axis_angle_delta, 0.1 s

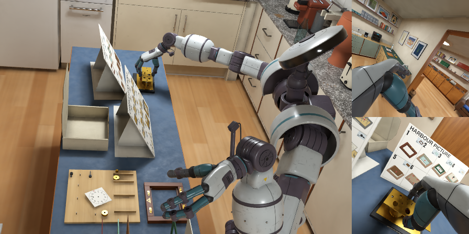R 659 -809 84, 1 0 -100, 99 17 1, 52, tips 21 21 153, 34 93 154, 9 93 154. L 470 636 609, 90 3 -44, -2 -99 -11, 119, tips 21 14 152, 30 -130 154, 6 -130 154. Base. Camera 519 1418 1396, -3 -81 -58, -99 -7 15

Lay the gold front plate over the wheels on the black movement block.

right position: 0.0 0.0 -0.2; gripper: 3.7; thumb: 0.2 2.4 -0.4; index: -0.1 -1.2 -0.2; middle: 0.0 -1.1 -0.3
left position: 0.0 0.0 0.0
